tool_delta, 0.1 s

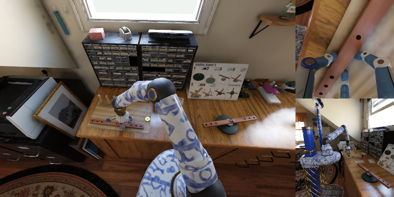R -167 760 382, -2 100 0, 11 0 99, 43, tips 0 -27 148, 26 16 147, -27 15 147. Base. Camera 784, 0 78 63, 100 0 0

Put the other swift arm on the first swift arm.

R500500500500500500482t500512498i492493498m506496499 B500500500
